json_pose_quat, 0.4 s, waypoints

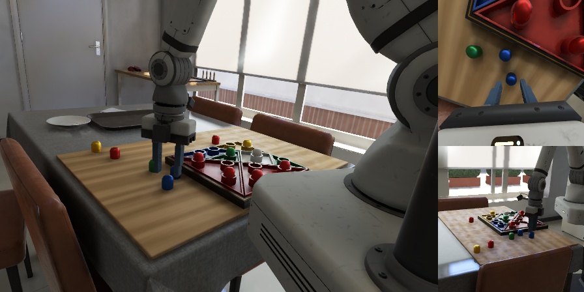R 390 300 58, 0 0 -100, -57 -82 0, 39. Camera -200 398 321, 89 -33 -32, -32 -94 9
{"arm": {"position": [0.390, 0.300, 0.058], "rotation": [0.000, -0.954, 0.301, -0.001], "gripper": 0.039}}

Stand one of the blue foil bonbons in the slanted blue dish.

{"arm": {"position": [0.390, 0.300, 0.037]}}
